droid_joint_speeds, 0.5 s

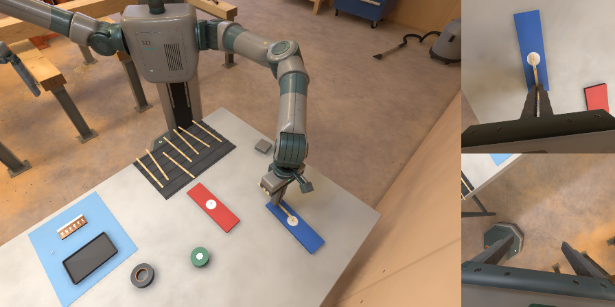R joints -4 119 22 113 -56 93 -149, 420 -458 1088, 0 0 -100, 0 -100 0, 128. L joints 106 32 -122 51 -65 81 47, 776 388 879, 0 0 -100, 54 -84 0, 6. Torso joints 579. Base. Camera 1165 210 1608, -63 5 -77, 8 100 0

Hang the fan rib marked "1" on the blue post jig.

[0.00, 0.00, 0.00, 0.00, 0.00, 0.00, 0.00, 0.00, -0.01, 0.00, 0.00, 0.00, 0.00, -0.01, 0.00, 0.96, 0.000, 0.000, 0.000, 0.000]
